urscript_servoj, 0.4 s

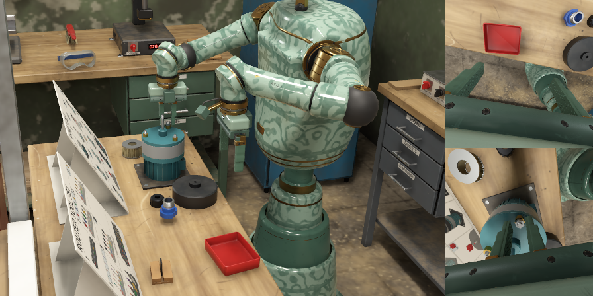R joints 65 20 -62 102 121 -143 -140, 433 -71 165, 0 0 -100, -100 6 0, 23. L joints 111 79 -99 119 136 -118 79, 372 382 263, 0 0 -100, 0 -100 0, 110. Torso joints 400. Base. Camera 822 1706 979, -27 -85 -45, -96 29 4
servoj([1.1400, 0.3427, -1.0904, 1.7768, 2.1172, -2.4897, -2.4358]) # right
rq_move(202) # right
servoj([1.9418, 1.3758, -1.7229, 2.0685, 2.3772, -2.0543, 1.3844]) # left
rq_move(0) # left
set_torso([0.400])
set_base([0.000, 0.000, 0.0000])

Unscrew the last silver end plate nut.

servoj([1.1800, 0.3648, -1.1459, 1.7845, 2.0915, -2.4002, -2.1880]) # right
set_base([0.000, 0.000, -0.0003])
